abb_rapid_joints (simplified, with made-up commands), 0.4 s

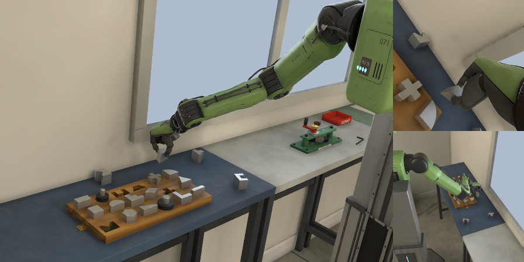R joints -12 46 83 -69 66, 330 -586 101, -24 -22 -95, 49 -87 8, 9, tips 15 30 124, 16 64 125, 7 45 63, -10 43 56. Torso joints 926. Camera 1027 753 786, -48 -79 -37, -87 48 12
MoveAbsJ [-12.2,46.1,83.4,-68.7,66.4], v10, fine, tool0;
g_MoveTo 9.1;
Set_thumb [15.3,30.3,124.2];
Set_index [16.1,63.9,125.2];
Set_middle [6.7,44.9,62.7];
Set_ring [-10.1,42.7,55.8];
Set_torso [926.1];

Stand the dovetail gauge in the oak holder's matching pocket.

MoveAbsJ [1.2,41.4,73.8,-81.9,68.0], v150, fine, tool0;
g_MoveTo 0.0;
Set_thumb [16.9,48.7,118.5];
Set_index [18.2,47.5,119.7];
Set_ring [-10.0,42.7,55.8];
